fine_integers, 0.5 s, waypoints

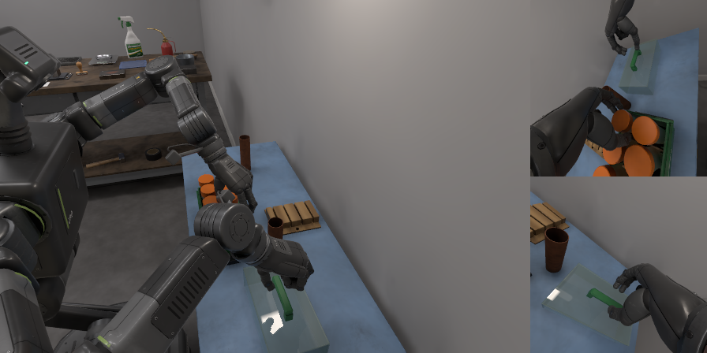R 530 -306 137, 0 0 -100, 100 3 0, 34, tips 15 22 124, 24 71 125, 6 71 125, -10 40 66, -21 39 60. L 474 -77 147, 0 0 -100, -69 73 0, 47, tips 15 -15 125, 24 -78 125, 7 -78 125, -10 -39 65, -21 -39 59. Base. Camera 398 -667 659, 21 79 -57, 97 -26 0
52985,-30587,13700,21807,22572,-48,3373,1502,2230,12402,2358,7096,12510,617,7110,12500,-1004,4011,6643,-2087,3870,5956,47350,-7737,14696,11583,-29154,-3,4748,1537,-1542,12470,2413,-7777,12516,660,-7804,12545,-967,-3940,6476,-2140,-3944,5905,0,0,0

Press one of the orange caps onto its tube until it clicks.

52986,-30593,13699,21804,22569,-53,3414,1513,2199,12406,2355,7078,12513,615,7128,12506,-1012,4013,6661,-2136,3900,5967,47511,-7750,19555,13831,-28195,-12,3726,1537,-2142,12470,2413,-7278,12516,660,-7304,12545,-968,-4034,6566,-2118,-3942,5909,8,-12,1
